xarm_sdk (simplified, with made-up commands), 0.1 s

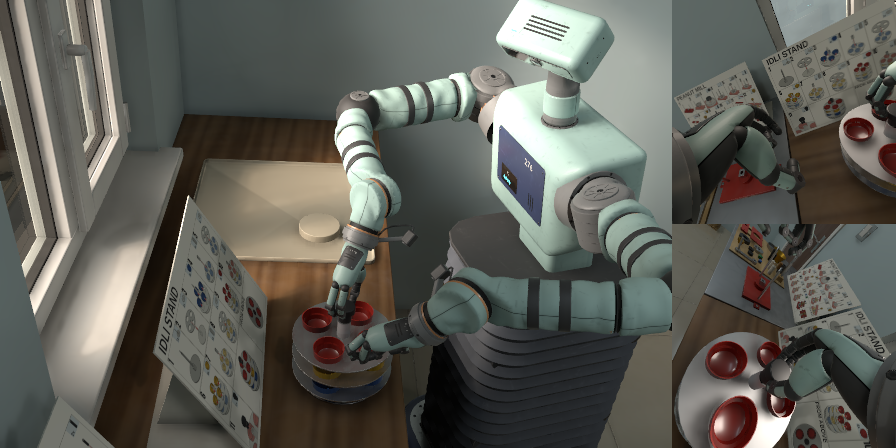R 502 147 173, -1 0 -100, 76 65 -1, 28, tips 12 20 104, 18 61 105, 4 61 105. L 515 329 232, 1 -35 -94, -100 1 -2, 26, tips 13 -13 91, 13 -66 92, 6 -37 63. Base. Camera 842 1093 1070, -25 -77 -58, -96 28 5
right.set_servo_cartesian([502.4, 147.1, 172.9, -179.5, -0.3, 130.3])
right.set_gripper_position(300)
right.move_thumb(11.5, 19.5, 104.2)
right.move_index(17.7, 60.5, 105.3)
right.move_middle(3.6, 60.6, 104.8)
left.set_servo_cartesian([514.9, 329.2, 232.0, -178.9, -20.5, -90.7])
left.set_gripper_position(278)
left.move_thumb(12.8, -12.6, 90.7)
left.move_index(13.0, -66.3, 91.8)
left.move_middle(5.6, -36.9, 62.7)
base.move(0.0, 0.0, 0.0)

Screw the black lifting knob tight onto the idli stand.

right.set_servo_cartesian([503.3, 146.9, 172.3, -179.9, 0.2, 101.9])
right.set_gripper_position(148)
right.move_thumb(14.5, 35.5, 100.2)
right.move_index(17.8, 47.5, 102.3)
right.move_middle(4.0, 54.2, 103.0)
left.set_servo_cartesian([514.9, 329.2, 232.2, -178.9, -20.4, -90.7])
left.set_gripper_position(276)
left.move_thumb(12.9, -12.8, 90.7)
left.move_index(12.9, -66.1, 91.7)
left.move_middle(5.6, -36.9, 62.8)
